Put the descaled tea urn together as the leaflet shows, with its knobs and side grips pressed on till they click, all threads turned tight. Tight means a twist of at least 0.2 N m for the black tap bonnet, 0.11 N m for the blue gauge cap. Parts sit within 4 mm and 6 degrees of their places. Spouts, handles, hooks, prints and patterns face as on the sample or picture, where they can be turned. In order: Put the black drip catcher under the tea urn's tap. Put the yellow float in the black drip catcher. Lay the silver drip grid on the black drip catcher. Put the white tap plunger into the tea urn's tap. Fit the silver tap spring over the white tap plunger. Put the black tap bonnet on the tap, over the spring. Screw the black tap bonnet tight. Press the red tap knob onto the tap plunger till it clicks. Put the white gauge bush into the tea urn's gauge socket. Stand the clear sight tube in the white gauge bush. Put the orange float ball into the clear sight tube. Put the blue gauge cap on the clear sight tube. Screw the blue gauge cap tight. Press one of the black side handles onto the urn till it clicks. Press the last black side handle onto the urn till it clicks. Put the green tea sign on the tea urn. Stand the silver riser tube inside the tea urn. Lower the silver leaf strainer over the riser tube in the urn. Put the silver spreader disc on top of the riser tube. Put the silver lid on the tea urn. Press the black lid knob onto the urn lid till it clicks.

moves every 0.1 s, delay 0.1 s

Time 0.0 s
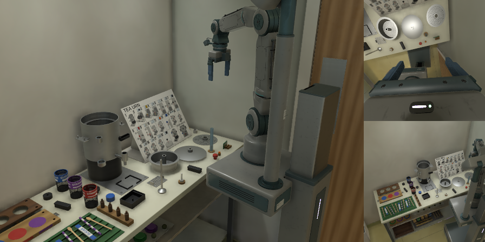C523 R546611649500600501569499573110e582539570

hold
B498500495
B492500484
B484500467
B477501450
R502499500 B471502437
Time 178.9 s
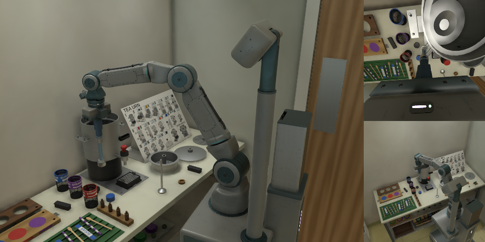C523 R418651573498600501558501582000e504587555

R499520500
R499522501
R498502501500500500500
R499502501500500499500
R499502500
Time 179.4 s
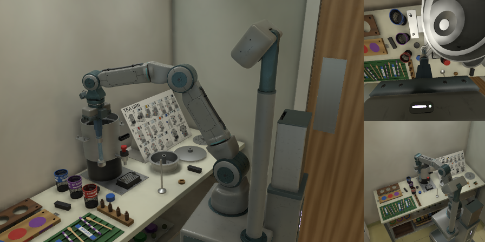C523 R417651573498600501558501582000e504587554

hold
hold
hold
R500500500500500499500
R501494500
R502487501
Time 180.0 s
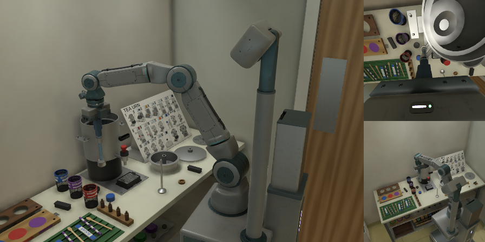C523 R418651573499600501558500582000e504587554

R508486504
R515492508
R525500513
R534505517499500500500
R542510522
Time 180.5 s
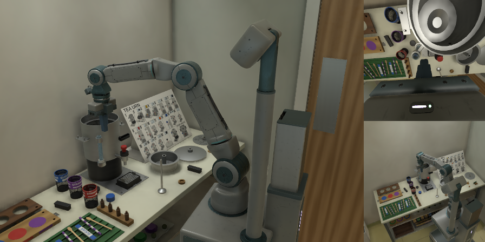C523 R427648578499600501558500582000e512583554

R547513524500500500529
R548515525
R548516525
R548517525
R548517524
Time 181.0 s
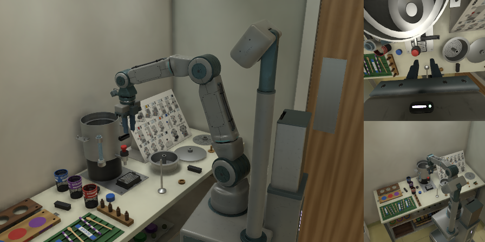C523 R451656592499600501558500582029e527577551

R548517524
R547518524
R547518524
R547518525
R547519525
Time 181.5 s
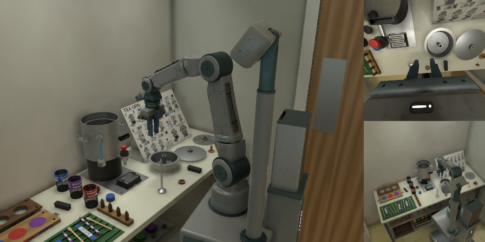C523 R476666606499600501558500582029e535575550

R547519524
R547518524
R547519524
R547520524
R547520524
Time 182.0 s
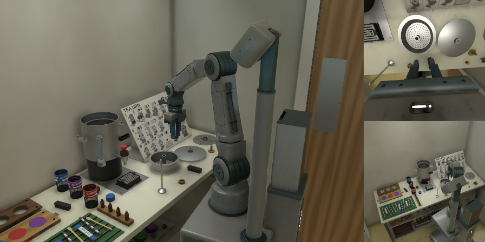C523 R497675619499600501558500582029e538575552

R547519524
R546520524
R546520524
R546521524
R546521524
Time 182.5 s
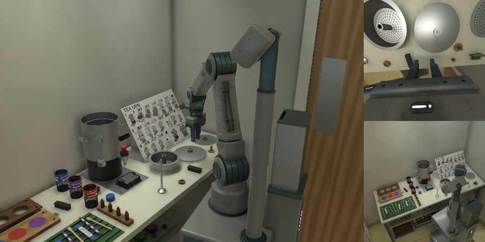C523 R524686634499600501558500582029e540578563

R545522524
R544522523
R542522522
R535521518e513511525
R527519514
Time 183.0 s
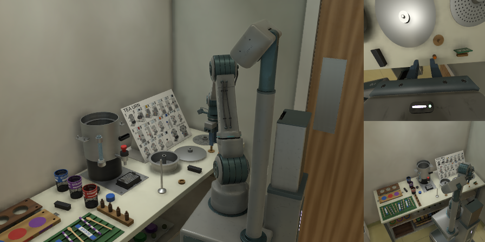C523 R545698646500600500558500582029e545583578

R517516509
R508513505
R503507501
R501502500
hold
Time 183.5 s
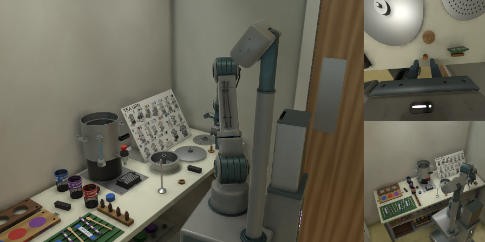C523 R550703649500600501558499582029e547586583

hold
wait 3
R501506501
R501513502
R501517502
R501515501
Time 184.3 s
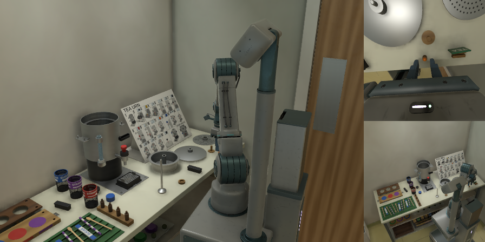C523 R550707649500600501558500582029e546587585

R500511500
R500507500
hold
hold
R500500500500500500480
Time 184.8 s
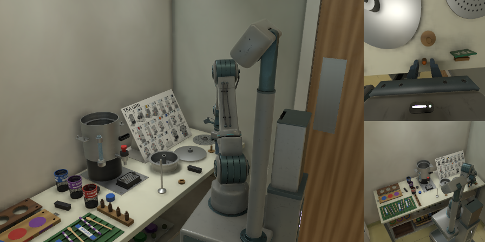C523 R550711650500600501558499582029e546589588

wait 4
R500500500500500500497
hold
hold
R498493499
R495485497
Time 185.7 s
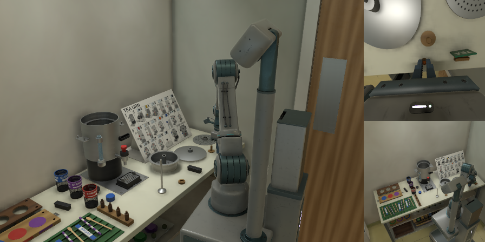C523 R550710649500600501558500582010e546589587

R488481493
R480481489
R470479485
R463476481
R458476478
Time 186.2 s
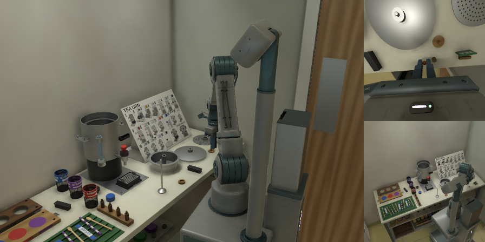C523 R538699643500600501558499582010e542583576

R456477477
R456477477
R455477477
R455478476
R455479477
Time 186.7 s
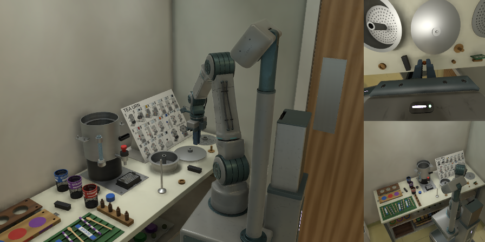C523 R515687629500600501558499582010e538577561

R455479477
R455479477
R455479476
R455480477
R454480477
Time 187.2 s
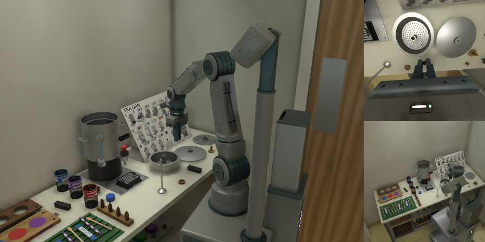C523 R492676616500600501558499582010e537575553

R454480477
R455480476
R455481477
R454481477
R454481477
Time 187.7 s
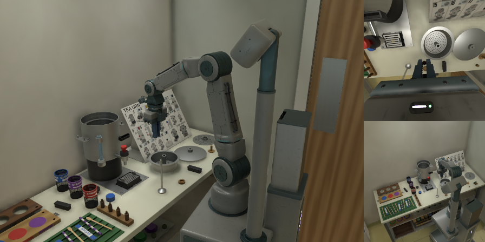C523 R469666603500600501558499582010e532575550

R454481476
R454481476
R454481477
R454482476
R454483476
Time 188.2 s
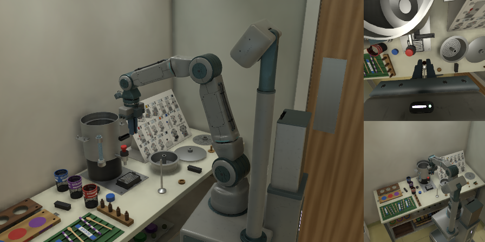C523 R445656589499600501558500581010e523578551

R454483476
R455484477
R457487478
R463491481
R469495484
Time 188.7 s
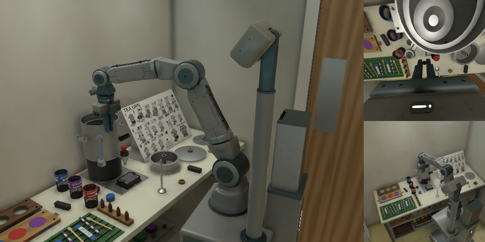C523 R425649577499600501558500582010e511582553

R479499489
R487503493
R495503498
hold
hold
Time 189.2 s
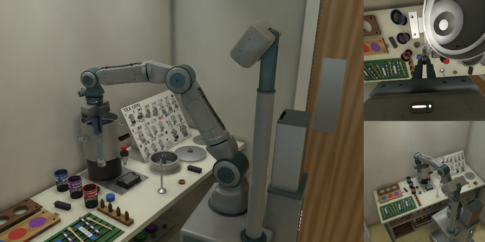C523 R417649573499600500558500582010e503587553

R500500500
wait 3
R501501500
R501504500
R500505500
R500506500
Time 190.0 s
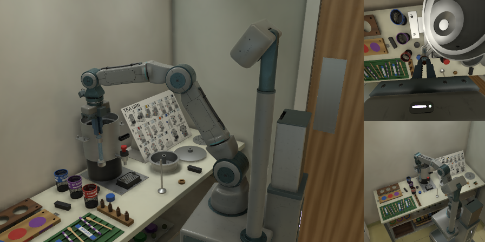C523 R417650573499600500558500582010e503586553

R500505500
hold
R500501500
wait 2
R500500500500500500509
hold
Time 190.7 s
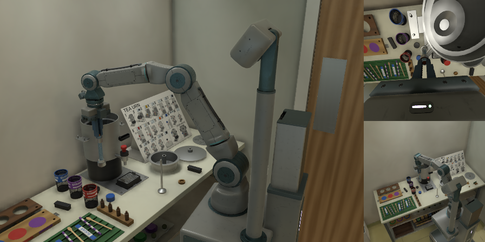C523 R417651573499600500558500582010e503587553

hold
hold
hold
hold
hold
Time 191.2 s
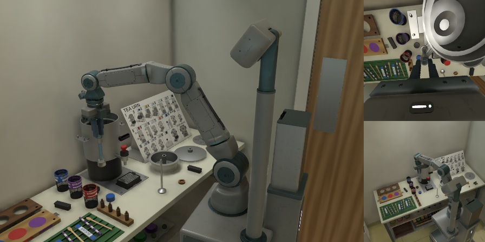C523 R417651573499600500558500582019e503587553

hold
hold
hold
hold
hold
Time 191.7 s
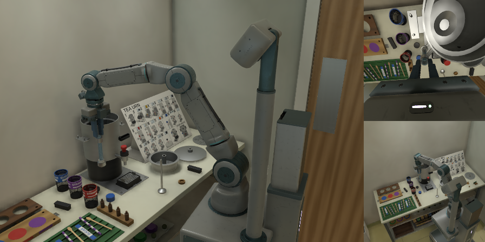C523 R417651573499600500558500582019e503587553

hold
R501493499
R502487497500499500500
R506489493500497500500
R511498488500496500500
R517508482500492500500
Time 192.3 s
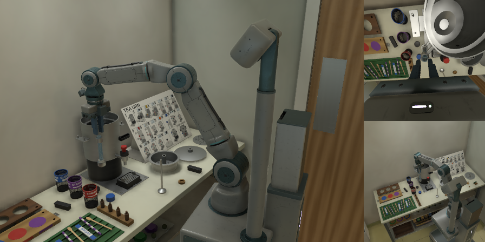C523 R419648571499600500556500583019e506585551

R522515476500489500536
R525523472500486500500
R526529470500483500500
R524536471500482500500
R519539473500483499500
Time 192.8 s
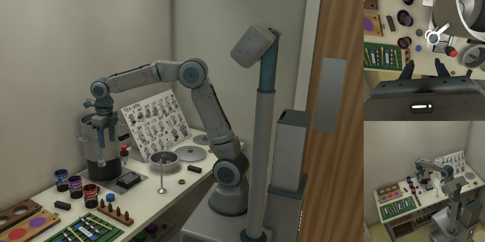C523 R431659558499600501534500594055e517579546

R509541480500484499500e497502503
R500542487499485500500
R491544495499485500500
R486546498500484500500
R486547500500483500500
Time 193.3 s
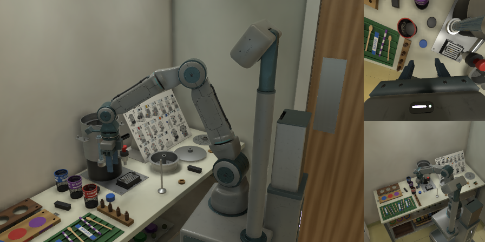C523 R433681550499600500506500600055e509583549

R490546501500484500500
R494540501500488500500
R496533501500492500500
R499524501500495501500
R500516500
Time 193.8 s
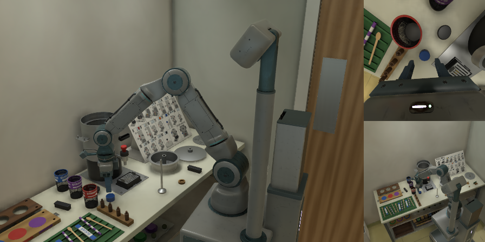C523 R428702551500600500484500599055e498590554

R500507499
R500502500
hold
hold
hold
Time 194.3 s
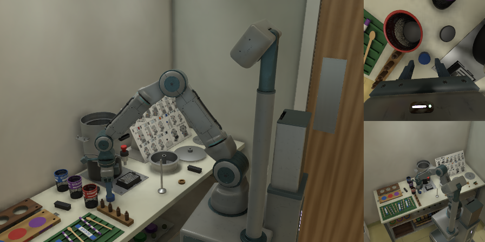C523 R428705551499600500483500599055e497591554

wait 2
R500507500
R499514500
R499517500
R500515500
R501512500
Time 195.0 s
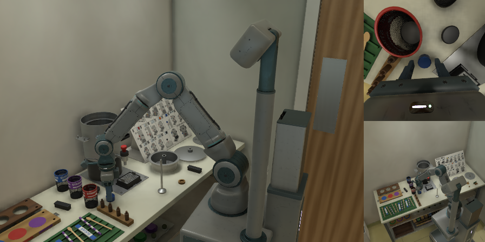C523 R428711550499600500483500599055e493594555

R501508500
hold
hold
R500500500500500500477
hold
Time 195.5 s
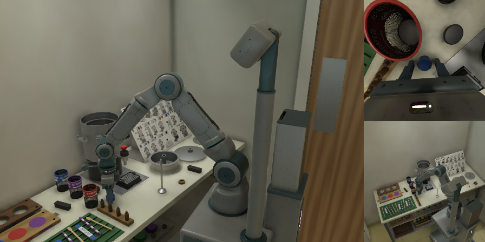C523 R428713551499600500483500599052e492594555

hold
R500499500500500500492
hold
hold
R500500500500500500504
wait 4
R500491500
R500479500500498500500
R501466501500495500500
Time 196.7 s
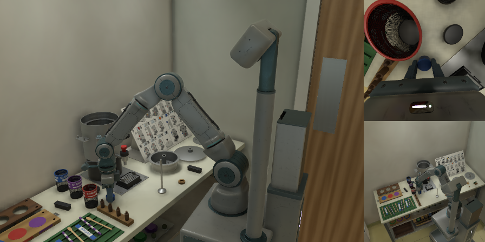C523 R428711550499600500483500598036e495593555

R503457503500492500500
R503449504500488500500
R503445506500486500500
R502444507500484499500
R500444508500484499500
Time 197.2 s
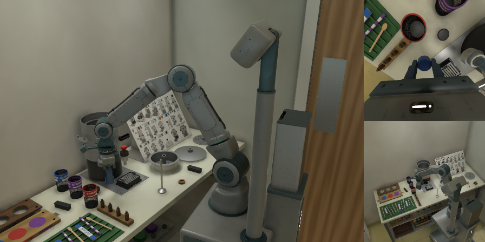C523 R430686552499600500464499593036e508584553

R499445510500483500500
R497445513500483500500
R493447517500482500500
R489451521500482500500
R484459526500482500500
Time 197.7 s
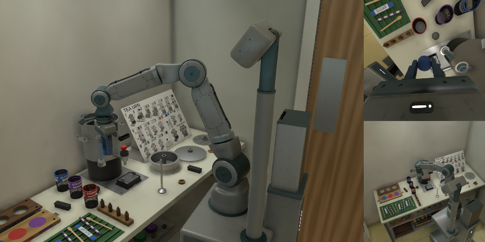C523 R428658559499600500437499577036e514582553

R480468529500483500500
R480482528500486500500
R483494524500489500500
R488504515500494500500
R493509508500497500500
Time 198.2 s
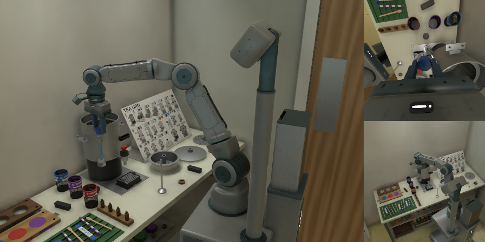C523 R418646572499600500419499559036e505588560

R498507502
hold
hold
R500500500
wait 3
R500501500
R500503501
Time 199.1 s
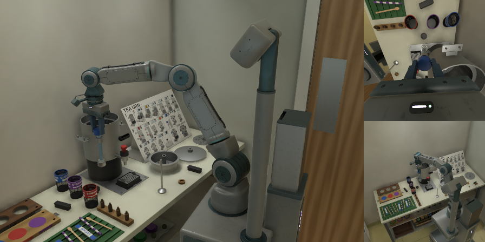C523 R417648573499600500418499558036e505588561

R500505501
R500506501
R500505500
R501504500
R501503500
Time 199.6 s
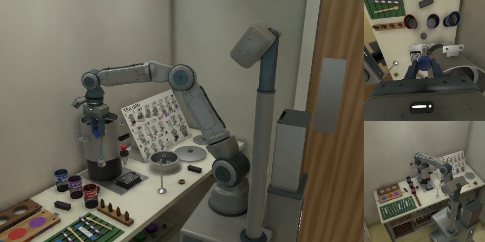C523 R417651573499600500418499558036e505588561

R500502500e501500503
R500502500e500501503
R500503500e500501502
R500503499
hold
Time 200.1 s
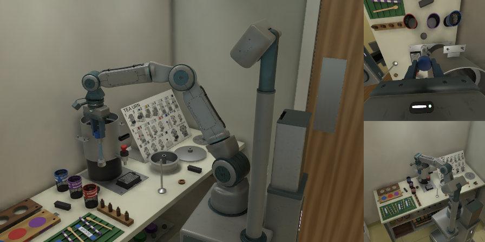C523 R417652573499600500418499558036e505588562

hold
hold
R500501500
R500503500501503500500
R500502500501521500500
R500502500500541500500
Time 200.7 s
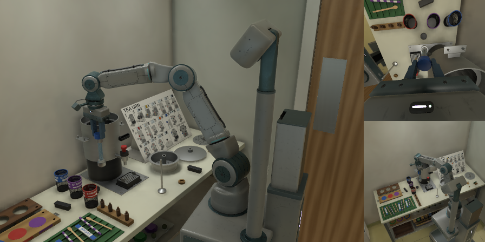C523 R417653573499600500421499561036e505588561

R500502500500552500500
R500502500500552500500
R500502500500540500500
R500502500500527500500
R500502500500520500500
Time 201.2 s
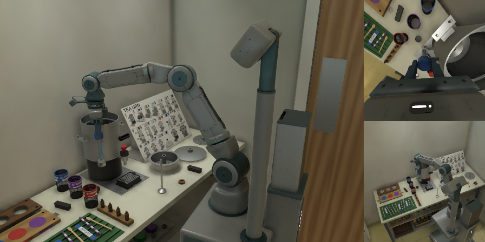C523 R417653573499600500488499599036e504587557

R500502500500519500500
R500502500500518500500
R500502500500520500500
R500502500500532500500
R500502500500546500500
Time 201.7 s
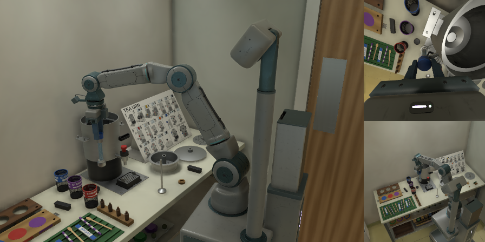C523 R417653573499600500523500597036e504587555

R500502500500553500500
R500502500500554500500
R500502500500554500500
R500502500500554500500
R500502500500555500500
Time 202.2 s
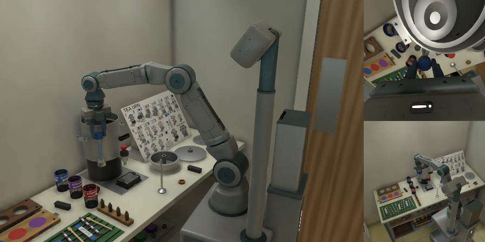C523 R417653573499600501592501539036e502586550

R500502500500555500500e498500495
R500502500500554500500
R500502500500554500500
R500502500500555500500
R500502500500555500500
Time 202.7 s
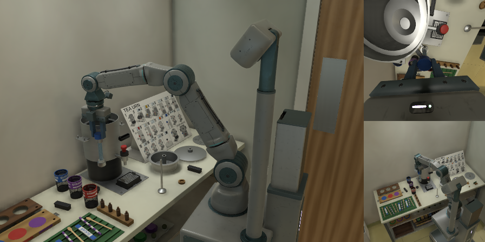C523 R417653573499600501584501446036e501586547

R500502500500554500500
R500502500500551500500
R500502500500537500500
R500502500500520500500
R500502500500508500500
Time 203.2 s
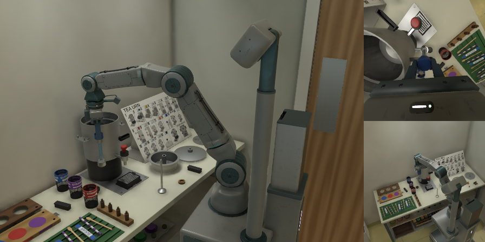C523 R417653573499600501522501403036e500587544

hold
hold
R500501500500477500510
R500501500500454500506
R500501500500444500500
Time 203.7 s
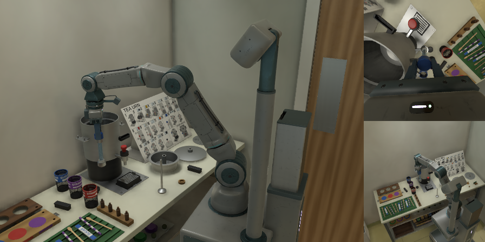C523 R417653573499600501536501407045e501587545

R500500500500443500500
R500500500500443500500
R500500500500443500500
R500500500500443500500
R500500500500443500500
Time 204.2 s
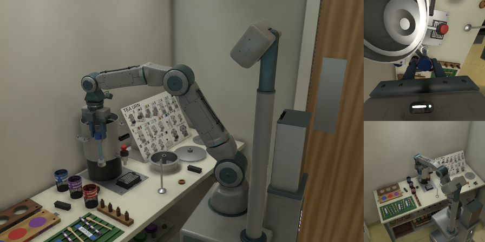C523 R417653573499600501596501472042e502586548

R500500500500443500500
R501500500500443500500
R501500500500443499500e503501513
R500500501500443499500
R499500501500443500500
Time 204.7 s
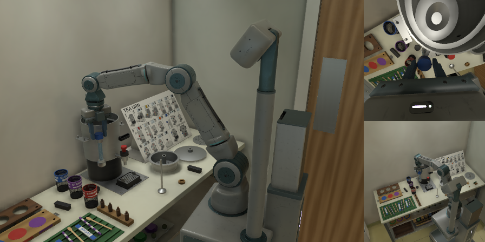C523 R417653573499600501574500568042e503587553

R500500500500443500500
R501499499500443500500
R500500500500443500500
R500500500500443500500
R500500500500443500500
